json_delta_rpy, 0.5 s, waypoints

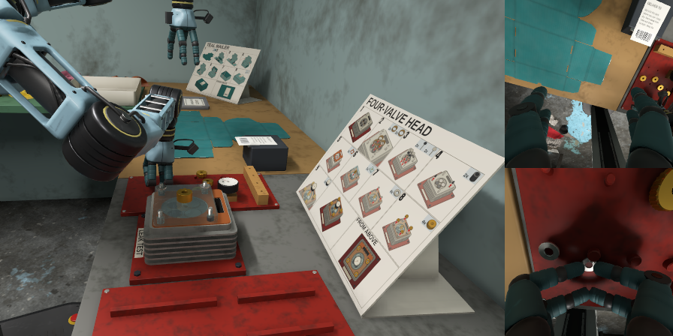R 356 -128 806, -13 2 -99, -13 -99 0, 9, tips 19 -12 109, 19 13 109, -19 7 108, -19 -6 108. L 518 135 1090, 0 0 -100, 0 -100 0, 112, tips 19 66 131, 19 -66 131, -19 -66 131, -19 66 131. Base. Camera 155 -934 1213, 47 80 -38, 87 -48 7

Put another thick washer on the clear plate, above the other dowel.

{"right": {"position": {"x": -0.1, "y": -25.6, "z": 40.9}, "rotation": {"roll": 0.0, "pitch": 0.1, "yaw": 0.0}, "grip": 0.00, "thumb": {"thumb_x": 0.0, "thumb_y": 4.0, "thumb_z": -2.2}, "index": {"index_x": 0.0, "index_y": -4.9, "index_z": -2.3}, "middle": {"middle_x": 0.0, "middle_y": -2.1, "middle_z": -1.6}, "ring": {"ring_x": 0.0, "ring_y": 1.6, "ring_z": -1.5}}, "left": {"position": {"x": 0.5, "y": -0.4, "z": -0.2}}, "base": {"forward": -0.4, "left": -0.3, "turn_left": 0.0}}
